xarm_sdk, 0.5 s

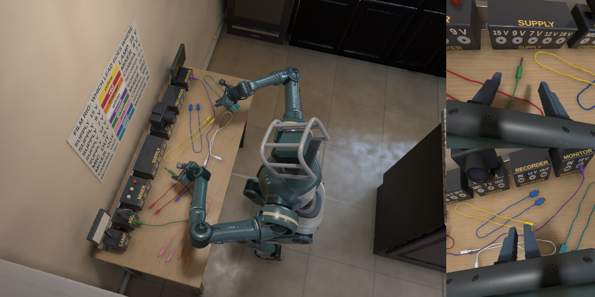R 443 -330 982, 61 0 -79, 0 -100 0, 12. L 547 35 861, 68 -21 -70, -30 -96 0, 65. Base. Camera 188 635 2429, 10 -44 -89, -97 -25 2
right.set_servo_cartesian([442.6, -330.1, 981.9, -180.0, -37.5, -0.3])
right.set_gripper_position(94)
left.set_servo_cartesian([546.6, 34.6, 860.8, -179.9, -45.6, -17.3])
left.set_gripper_position(506)
base.move(0.0, 0.0, 0.0)

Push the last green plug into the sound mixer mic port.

right.set_servo_cartesian([442.4, -330.2, 982.1, -180.0, -37.5, -0.3])
left.set_servo_cartesian([560.5, 30.5, 844.8, -180.4, -45.3, -17.4])
left.set_gripper_position(228)
